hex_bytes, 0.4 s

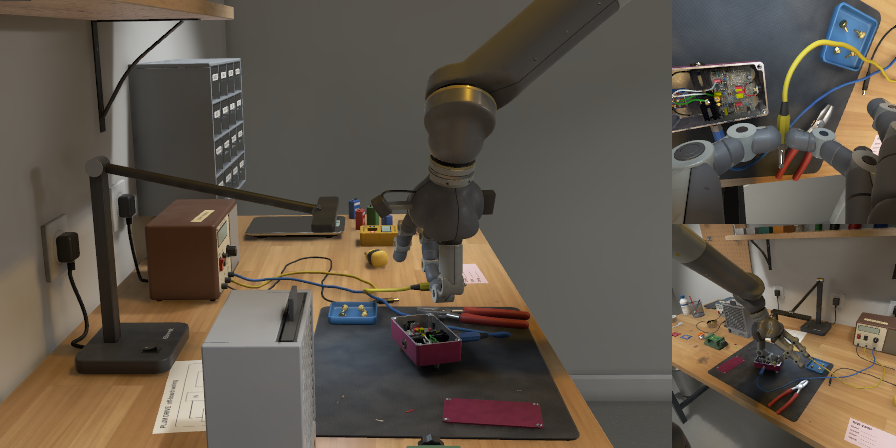R 135 344 1092, -7 95 31, -13 -32 94, 3, tips 0 -15 158, 30 95 176, 0 11 160, -30 96 176. Camera 1289, 0 22 97, 100 2 0

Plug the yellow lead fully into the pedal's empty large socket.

9F34CA70D6AB84B720FFF800800800800800800800800800800800800
